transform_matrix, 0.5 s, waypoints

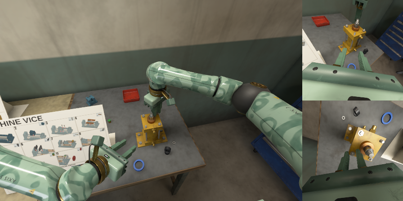R 510 -130 166, -1 1 -100, -55 84 1, 21. L 366 15 174, 62 -62 -49, -70 -71 0, 36. Base. Head -13 44. Camera 127 -18 621, 71 -16 -69, -22 -98 0
right matrix: -0.835 -0.550 -0.012 0.510 -0.550 0.835 0.007 -0.130 0.006 0.013 -1.000 0.166; gripper: 0.021
left matrix: 0.350 -0.703 0.619 0.366 -0.340 -0.711 -0.615 0.015 0.873 0.005 -0.488 0.174; gripper: 0.036
base: 0.000 0.000 0.000
head: -0.221 0.760

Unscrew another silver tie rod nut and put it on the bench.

right matrix: -0.852 0.523 0.000 0.511 0.523 0.852 0.011 -0.130 0.006 0.010 -1.000 0.167
left matrix: 0.350 -0.703 0.619 0.366 -0.341 -0.711 -0.615 0.015 0.873 0.005 -0.488 0.174
